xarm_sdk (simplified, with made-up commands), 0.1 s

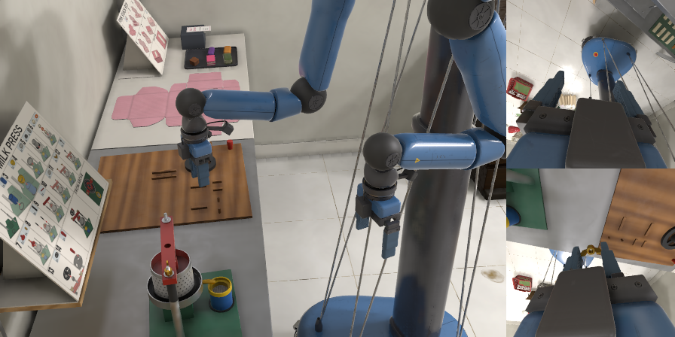R 477 -232 206, 0 0 -100, 8 -100 0, 38. L 220 215 245, 0 0 -100, 0 -100 0, 94. Base. Camera 801 1038 1115, -29 -77 -57, -92 38 -5
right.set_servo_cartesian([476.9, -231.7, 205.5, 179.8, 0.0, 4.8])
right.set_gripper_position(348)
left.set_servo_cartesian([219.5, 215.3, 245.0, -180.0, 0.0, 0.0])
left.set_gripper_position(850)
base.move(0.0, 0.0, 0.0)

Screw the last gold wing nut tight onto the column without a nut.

right.set_servo_cartesian([508.8, -196.9, 228.7, 179.9, -0.2, 8.8])
right.set_gripper_position(255)
base.move(-0.1, -0.2, 0.0)
